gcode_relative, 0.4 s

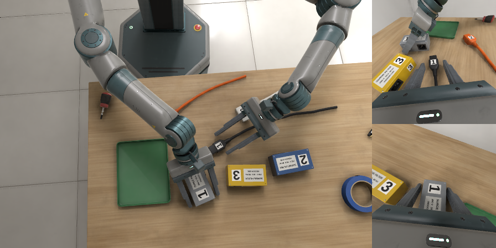R 897 188 22, 65 28 -71, 39 -92 -1, 84. L 723 261 32, 42 -70 -57, -86 -51 0, 60. Camera 886 135 910, -25 0 -97, 0 100 0

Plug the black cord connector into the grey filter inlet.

T1 G91 G1 X0.0 Y0.1 Z0.0
T2 G91 G1 X1.6 Y-2.9 Z-4.2
